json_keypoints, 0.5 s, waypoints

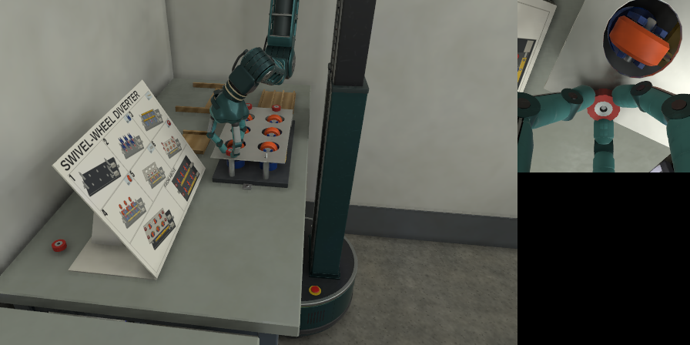R 205 351 98, 0 0 -100, -100 2 0, 20, tips 0 -18 151, 15 9 151, -17 10 151. Base. Camera 43 1271 632, 8 -83 -55, -100 -10 1
{"arm": {"points": [205.2, 351.5, 218.4, 225.2, 351.1, 98.4, 185.2, 351.9, 98.4], "thumb": [0.0, -17.5, 150.6], "index": [15.0, 8.7, 151.2], "middle": [-17.3, 10.0, 151.5]}, "base": [0.0, 0.0, 0.000]}

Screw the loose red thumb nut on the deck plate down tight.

{"arm": {"points": [204.7, 353.6, 220.4, 225.3, 350.9, 100.4, 184.3, 356.1, 100.3], "thumb": [0.0, 10.1, 133.1], "index": [-20.5, -12.0, 120.9], "middle": [20.1, -11.2, 120.5]}}
